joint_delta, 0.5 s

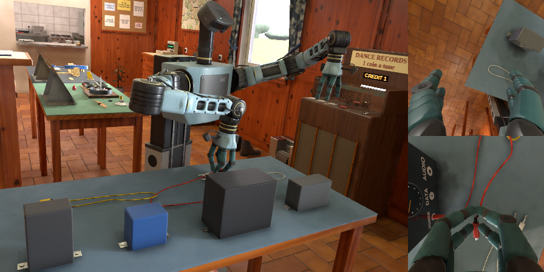R joints 98 64 -104 138 90 -89 -88, 314 -210 118, -7 -9 -99, -94 33 4, 0, tips 19 -8 131, 19 6 131, -19 11 131, -19 -12 131. L joints 113 49 -83 84 -77 115 -52, 487 278 359, 0 0 -100, 0 -100 0, 112, tips 19 66 131, 19 -66 131, -19 -66 131, -19 66 131. Torso joints 725. Base. Camera 926 -1155 571, -56 77 -29, 79 61 9

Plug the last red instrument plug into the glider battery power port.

R559715574430673401590501t500501500i500496498m500493497r500507497
